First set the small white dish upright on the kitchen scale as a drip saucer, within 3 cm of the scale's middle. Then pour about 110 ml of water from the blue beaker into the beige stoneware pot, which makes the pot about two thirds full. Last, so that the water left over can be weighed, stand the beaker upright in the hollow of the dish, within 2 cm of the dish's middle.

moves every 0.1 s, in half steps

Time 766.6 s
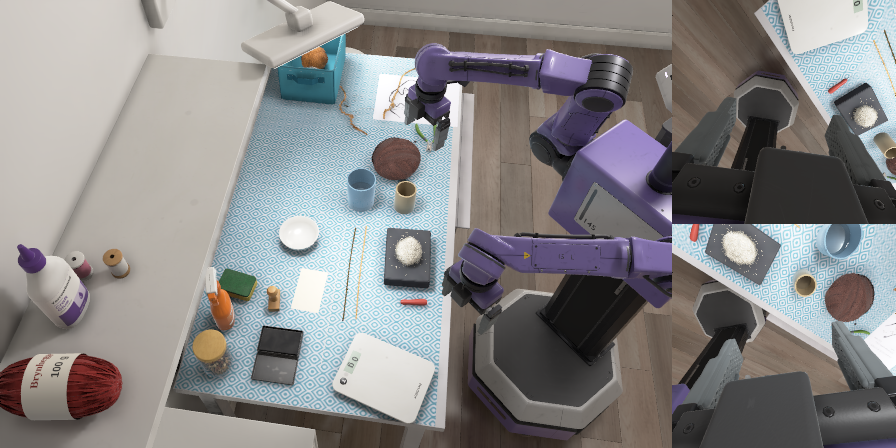C556 R554774504500600500440500580094e630703471 L567776388500600500440500580094e651725385

hold
R498502500500504500500
R496504499498508500500
R488514499494520501500
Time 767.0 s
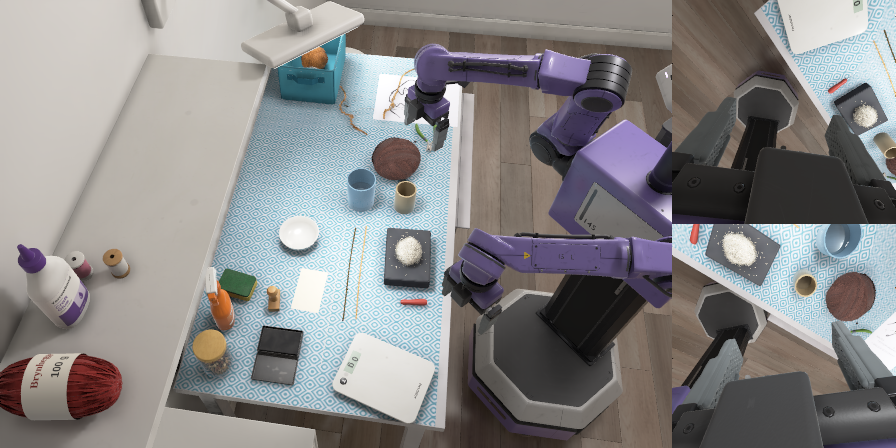C556 R554774504500600500443500582094e630703471 L567776388500600500440500580094e651725385

R476526499490532500494
R459544499485542501500
R440564501485548501492
R424580502484550501500
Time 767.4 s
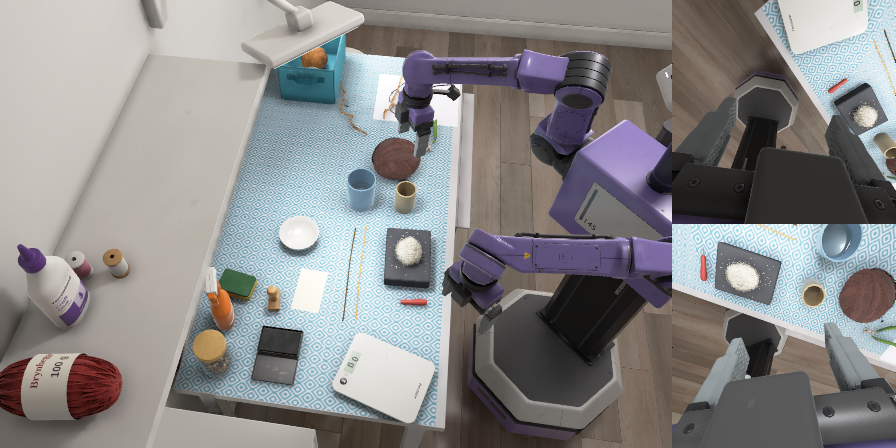C556 R546783504499600491466508594080e621703473 L567776388500600500440500580094e651725385

R414592502485548501491e393522520
R408598501485546501500e389532521
R405602502487544501492e389542523
R403604502487542501500e391550530
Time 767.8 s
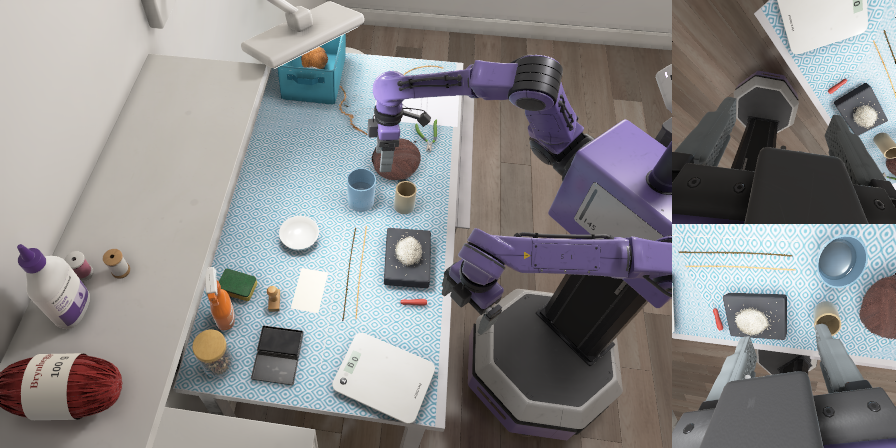C556 R529801504496598483495517598063e600708477 L567776388500600500440500580094e651725385

R401606503487540503491e394560535
R399610503487540503500
R399610503487540503491
R400610501487542503500
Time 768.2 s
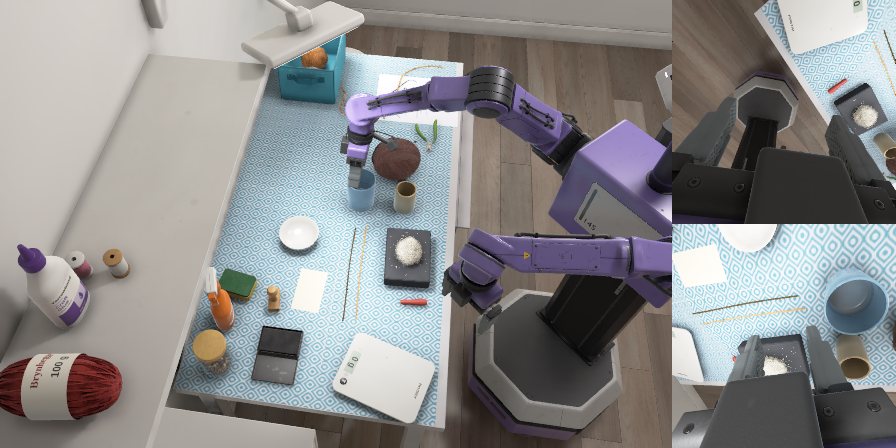C556 R511821504490597477519525595045e581721484 L567776388500600500440500580094e651725385

R402608499487542503491
R404608500487544503500e429602528
R408606499487544503492
R417600496487542501500
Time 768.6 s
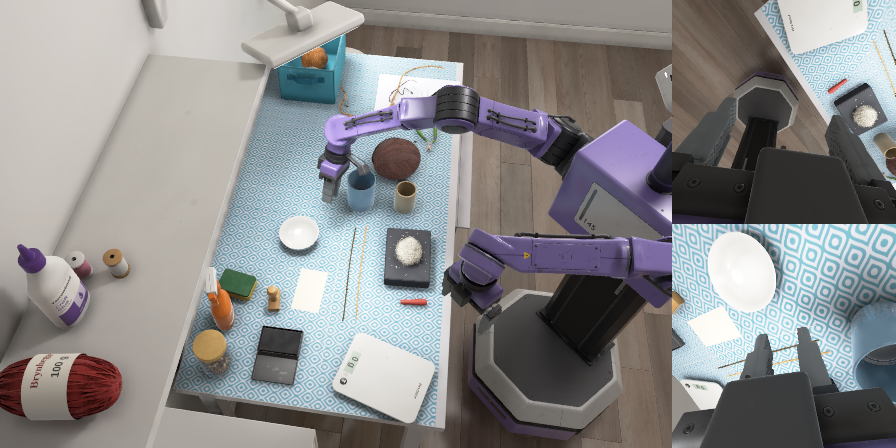C556 R494841504483595473544532584028e567739490 L567776388500600500440500580094e651725385

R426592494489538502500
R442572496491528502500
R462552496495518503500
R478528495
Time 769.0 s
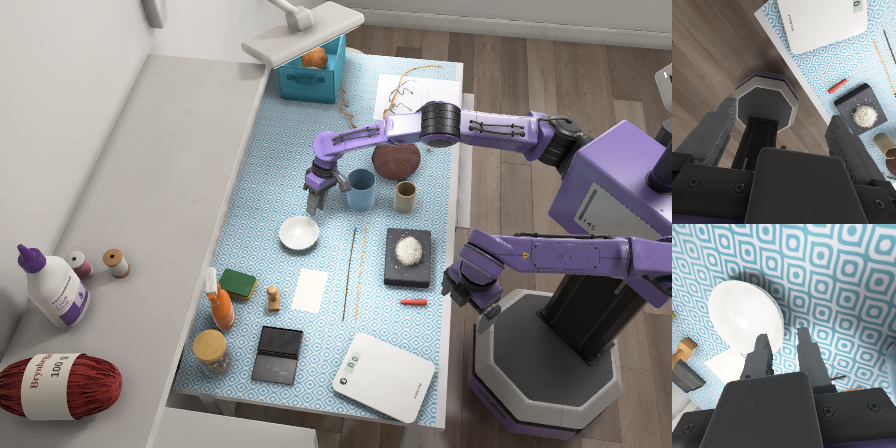C556 R484854504479593472557536574028e561755494 L567776388500600500440500580094e651726385

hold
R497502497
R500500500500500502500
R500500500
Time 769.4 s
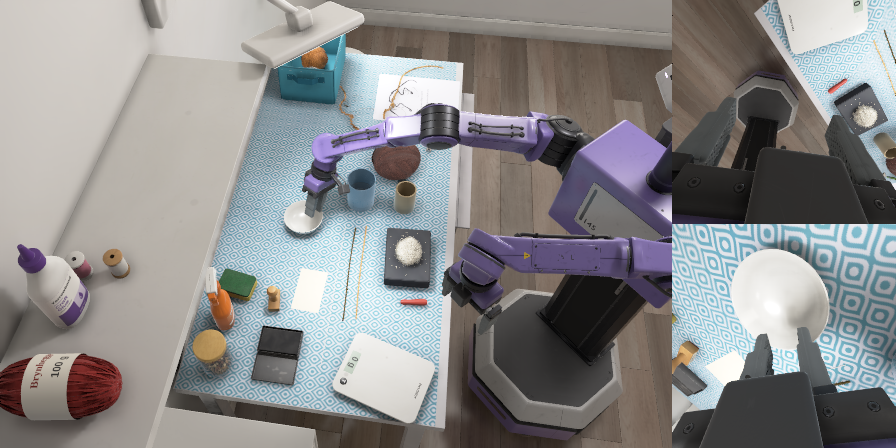C556 R483855503477593472557536574028e561757494 L567776388500600500440500580094e651726385

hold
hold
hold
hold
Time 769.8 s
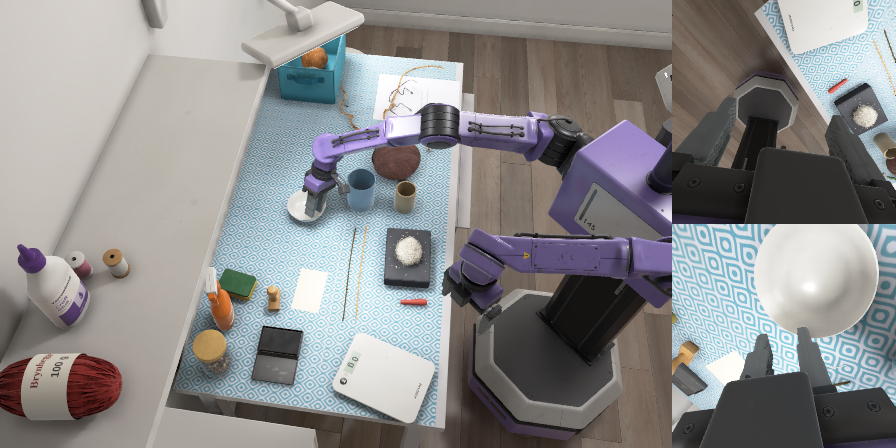C556 R483855503477593472557536574028e561757494 L567776388500600500440500580094e651726385

R503500513
R506500530
R510500557
R514498579
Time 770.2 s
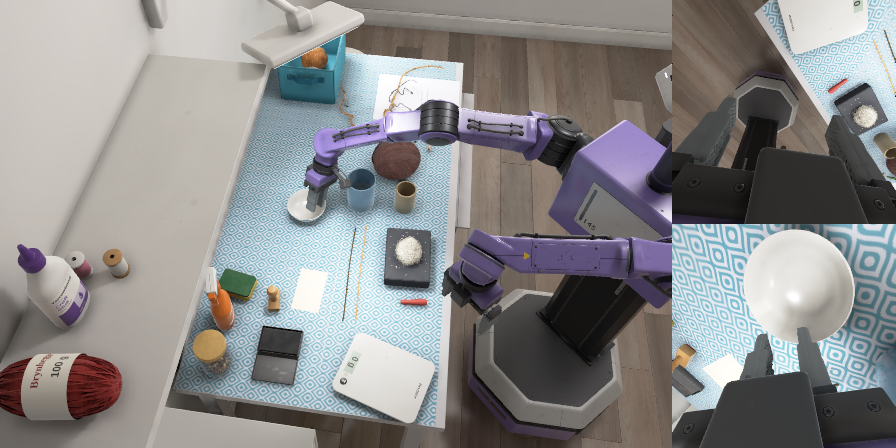C556 R484855510477593472557536574028e561757497 L567776388500600500440500580094e651726385

R517498594e500510549
R516498596
R514500577
R511500554
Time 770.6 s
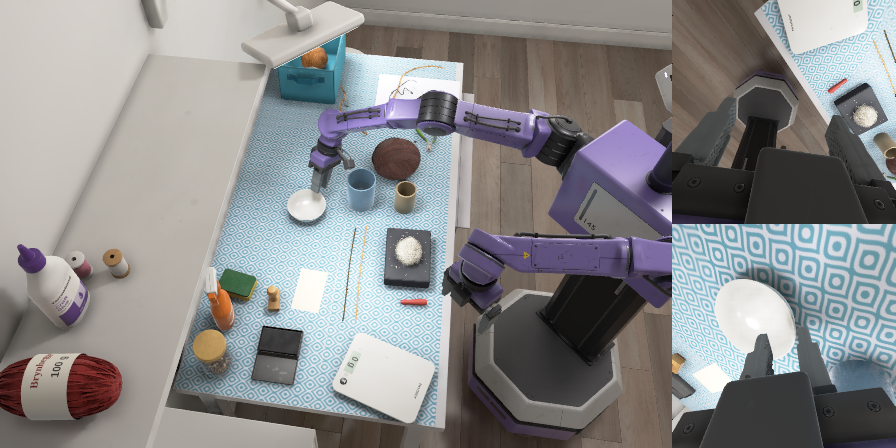C556 R487855526477593471557537574028e561759506 L567776388500600500440500580094e651726385

R507500526
hold
hold
hold
hold
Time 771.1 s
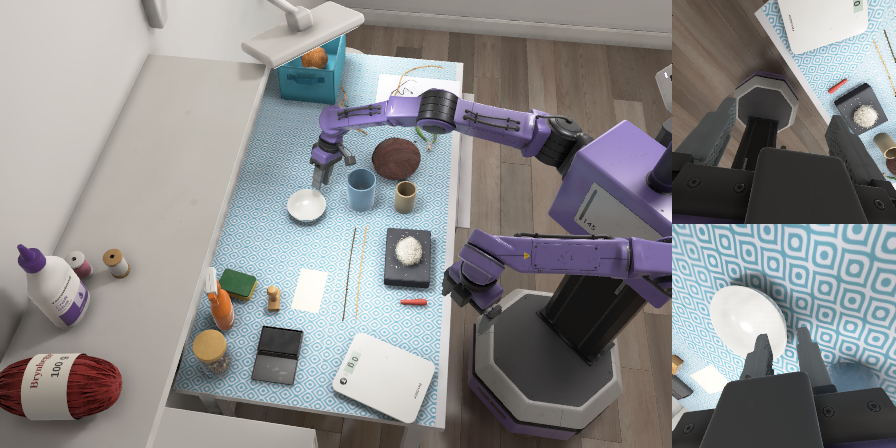C556 R488855528477593472557536574028e562759508 L567776388500600500440500580094e651726385

R498508498
R495518493
R492534490
R490544488
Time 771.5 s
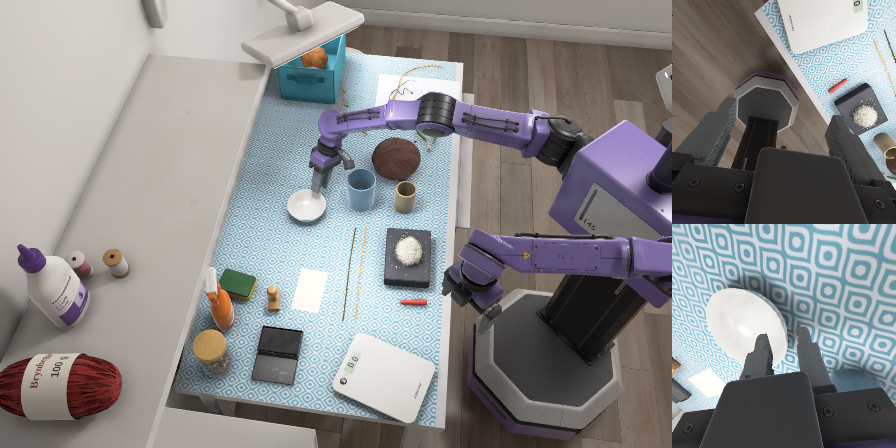C556 R487859527477593472557536574028e561762508 L567776388500600500440500580094e651726385

R490542488
R492534488
R495520493
R499510496
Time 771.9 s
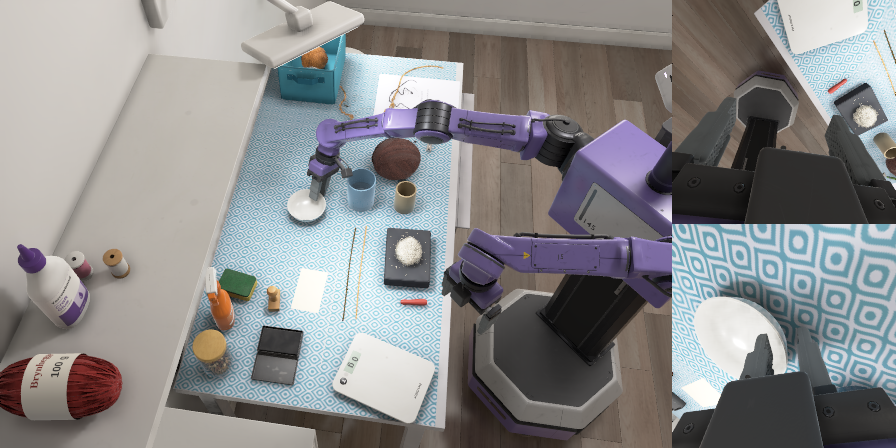C556 R485865525477593472557536574028e561768508 L567776388500600500440500580094e651726385

hold
hold
hold
R500500500500500500472
hold
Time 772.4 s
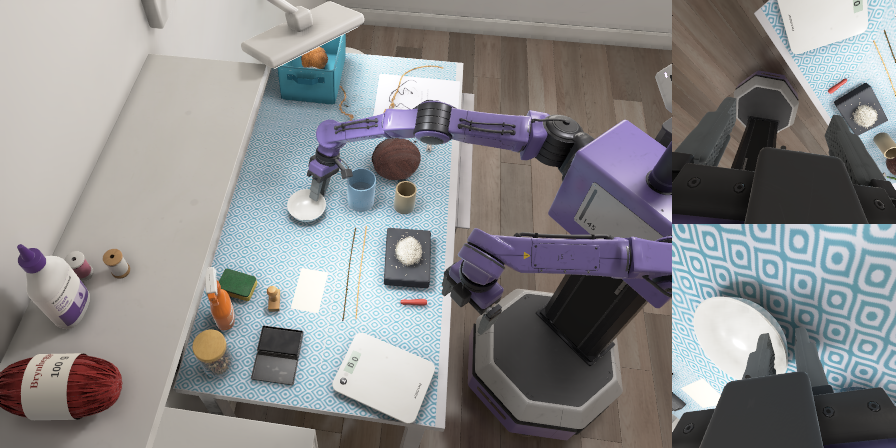C556 R485865525477593472557536573008e561768508 L567776388500600500440500580094e651726385

hold
hold
hold
hold
R500488498
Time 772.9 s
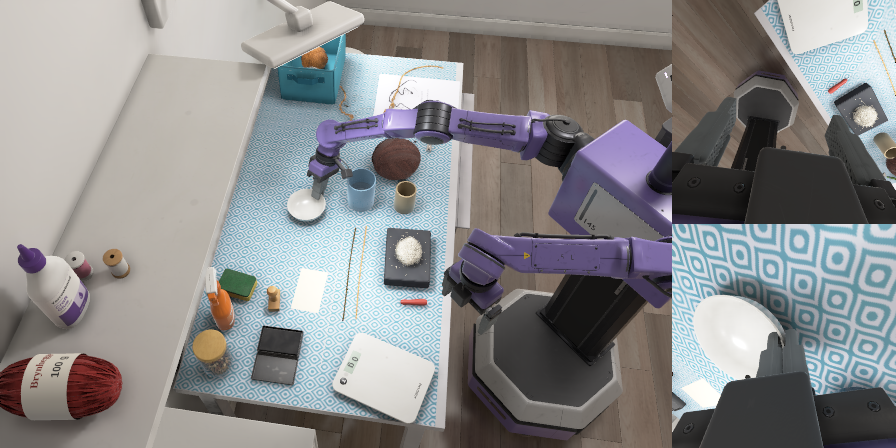C556 R485865525477593472557536574005e561768508 L567776388500600500440500580094e651726385

R504472493
R508452473500498500500
R515438450500494500500e503430460
R523434421500486500500e508420444
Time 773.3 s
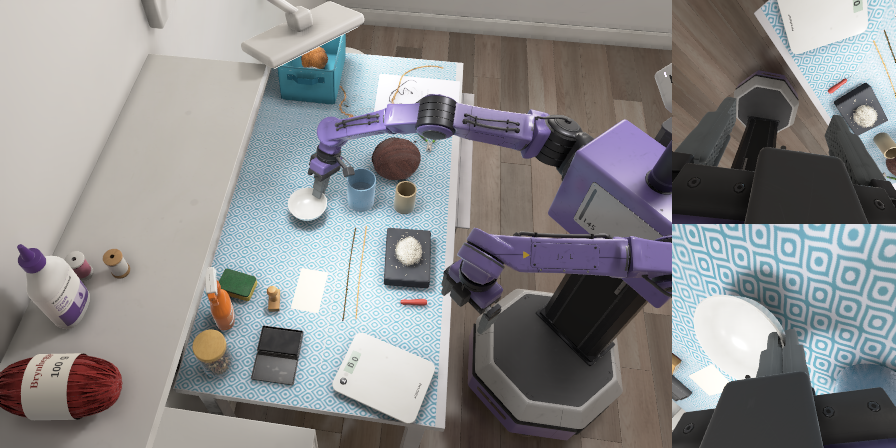C556 R487857519478593471556536575005e561760504 L567776388500600500440500580094e651726385

R532440398500480500500e512422435
R536454381498474500500e516432434
R540468373498470500500
R541478368498468498500
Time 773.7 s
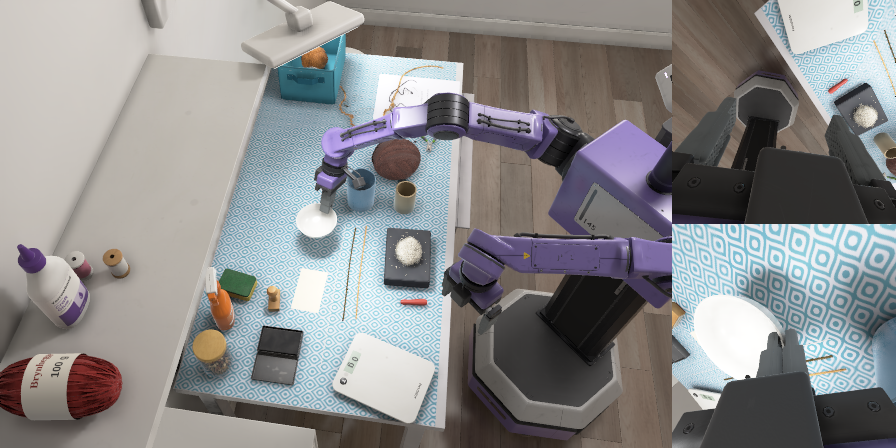C556 R493849498483593468543537583005e564747492 L567776388500600500440500580094e651726385

R544482364500468498500
R542484362500468500500e523468431
R544488362500468500500e525474432
R544490360498470500500e527482432
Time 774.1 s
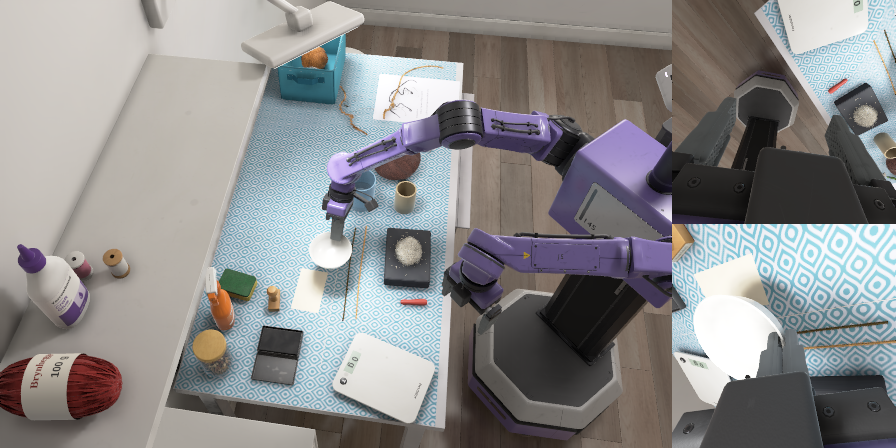C556 R501846473490593466525536590005e568740480 L567776388500600500440500580094e651725385

R545494358498470500500
R545496358498470500500
R545498358500470500500
R544498360500470500500e526506436
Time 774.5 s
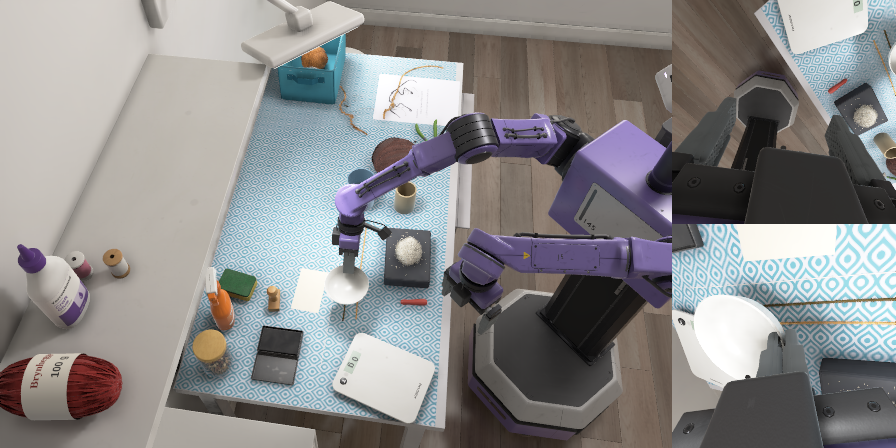C556 R510846447496593464508536593005e574738468 L567776388500600500440500580094e651726385

R543502360498470500500e526514436
R544504362498470500500
R544508364498468500500
R543512368500464500500
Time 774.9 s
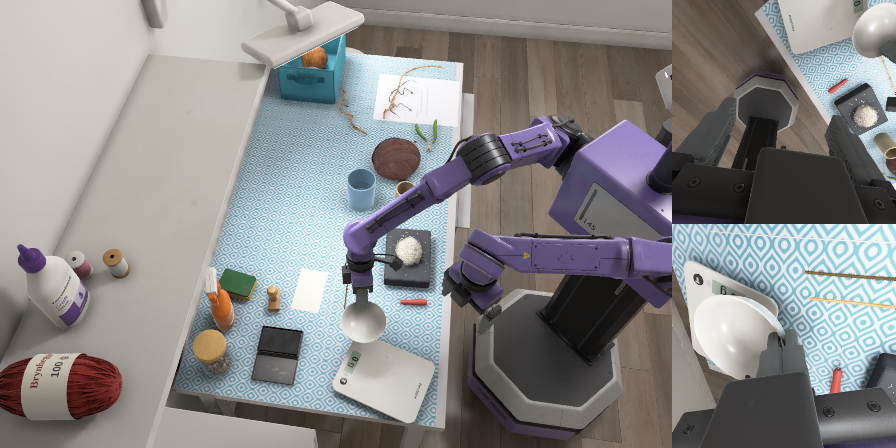C556 R518847422504593464489536593005e578742457 L567776388500600500440500580094e651725385

R540516373498462500500
R537522385498464500500e509554457
R533526403498468500500
R523524431500478500500
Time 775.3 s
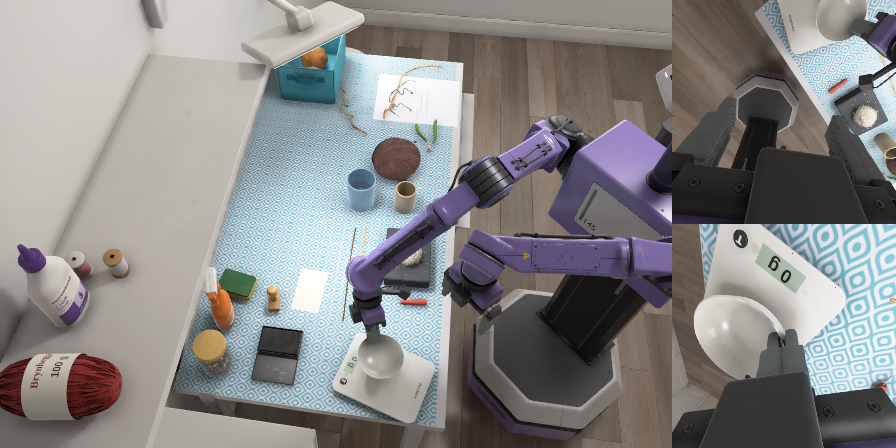C556 R525851401512593466469536588005e581751449 L567776388500600500440500580094e651725385

R516518456498486500500
R507510479
hold
hold
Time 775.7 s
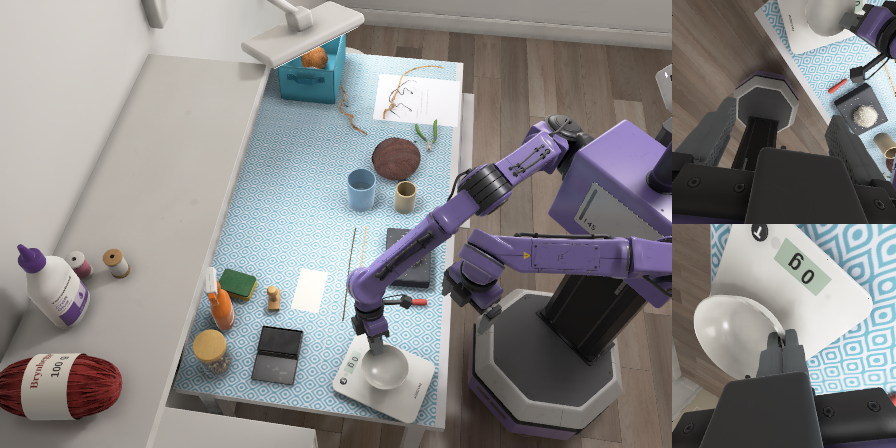C556 R526853397514593466466537586005e580755447 L567776388500600500440500580094e651725385

hold
R500506500
R500512502
R500524502
R500530500
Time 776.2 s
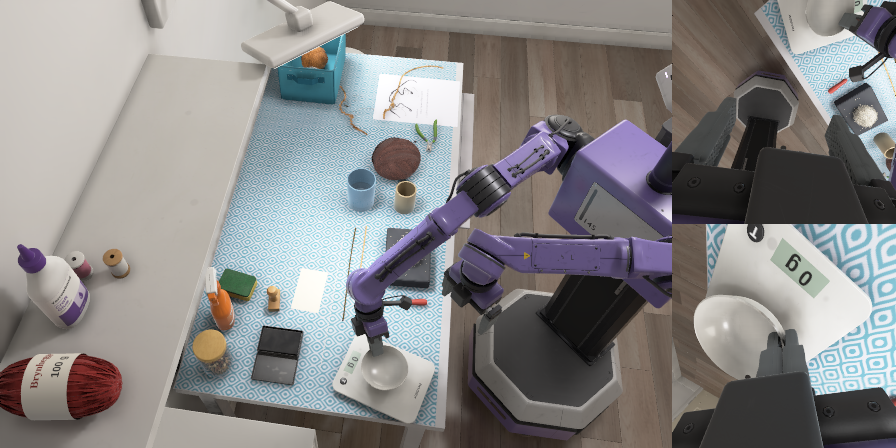C556 R526856397514593466466537587005e580757448 L567776388500600500440500580094e651725385

R500532500
R500526500
R500516500500500502500
R502508500500500502523
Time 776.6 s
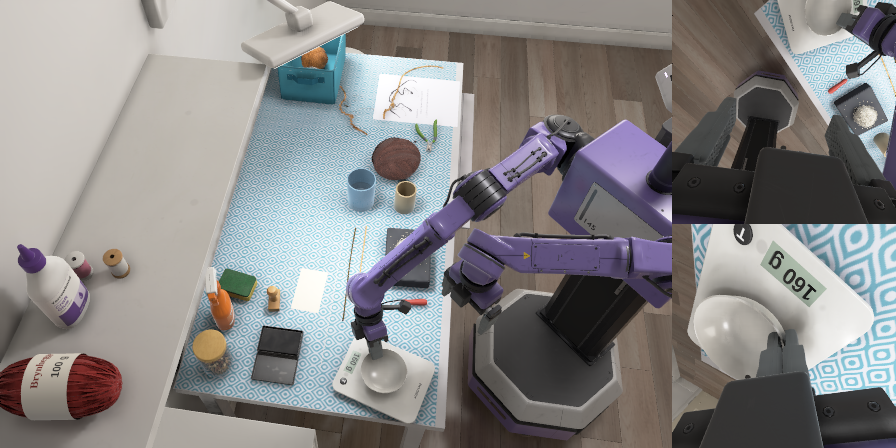C556 R526861397514593466466537586005e579761448 L567776388500600500440500580094e651725385

R502504500
hold
hold
hold
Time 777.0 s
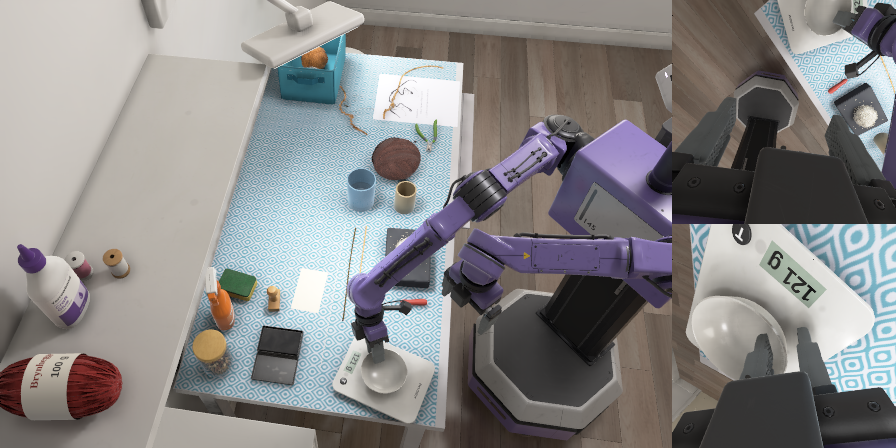C556 R526861397513593466466537586028e579761447 L567776388500600500440500580094e651725385

hold
hold
R499488504
R496474511502498498500
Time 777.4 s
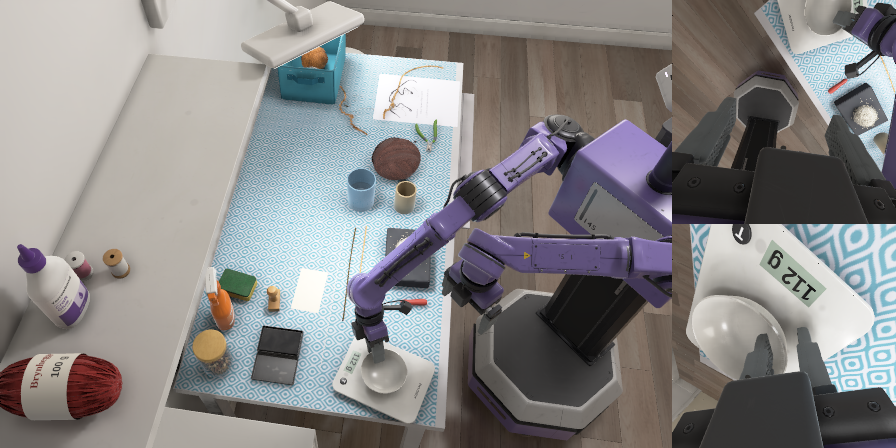C556 R526861397513593466465537586028e579760448 L567776388500600500440500580094e651725385

R495456523507494497500
R494448536511490494510
R493450550519482490500
R493460562525476487518
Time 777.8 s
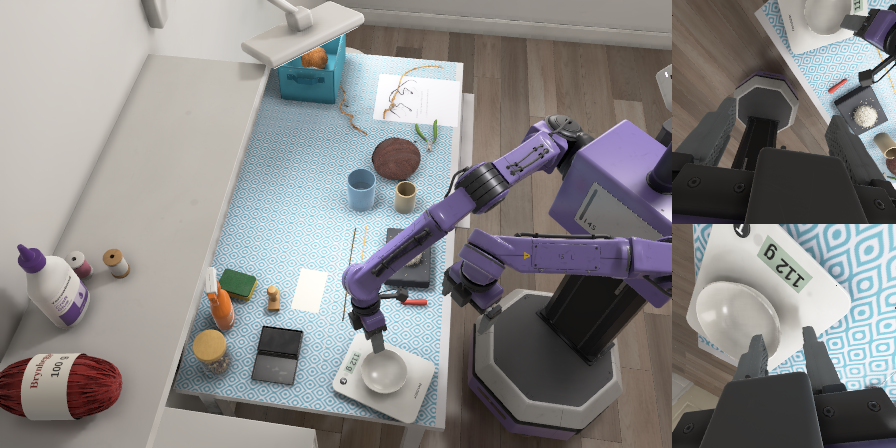C556 R525852403518595473461532586038e579756449 L567776388500600500440500580094e651725385

R493474578532472484500
R493482589536468483511
R493488601536468483500
R492492611536466483511
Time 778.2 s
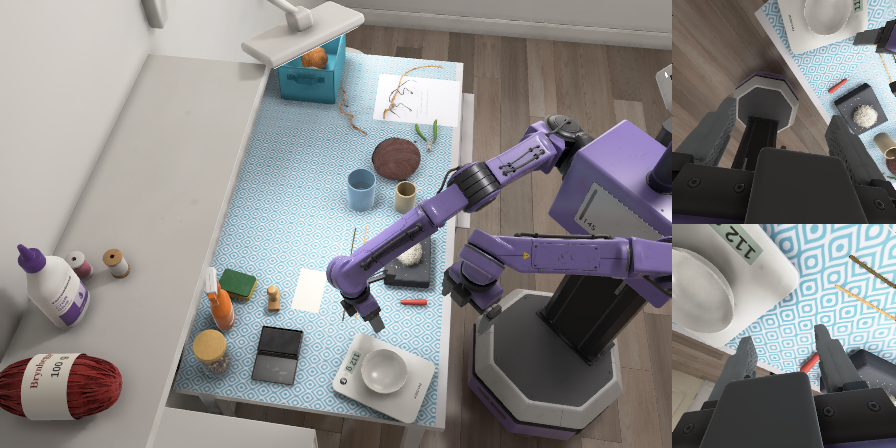C556 R523848418530595498448519583061e575760452 L567776388500600500440500580094e651725385

R492494623536468483500e482530517
R490498631537468481512e486534515
R489500637537468481500
R489500639537466481510
